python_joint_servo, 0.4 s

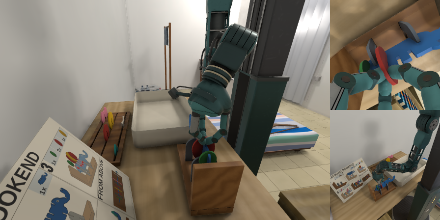R joints -86 5 113 -28 -92 -140, 153 344 161, -1 -4 -100, -79 -61 3, 1, tips 0 -6 151, 11 7 152, -6 3 150. Torso joints 783. Base. Camera 230 681 404, 8 -90 -42, -100 -7 -2
arm.servo_j([-1.508, 0.086, 1.978, -0.495, -1.598, -2.436])
arm.gripper.move(0.001)
arm.move_thumb(0.000, -0.006, 0.151)
arm.move_index(0.011, 0.007, 0.152)
arm.move_middle(-0.006, 0.003, 0.150)
torso.move(0.783)
base.move(0.000, 0.000, 0.000)

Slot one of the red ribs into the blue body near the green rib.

arm.servo_j([-1.508, 0.083, 1.976, -0.495, -1.593, -2.433])
arm.gripper.move(0.015)
arm.move_thumb(0.000, -0.018, 0.152)
arm.move_index(0.015, 0.009, 0.152)
arm.move_middle(-0.015, 0.009, 0.152)
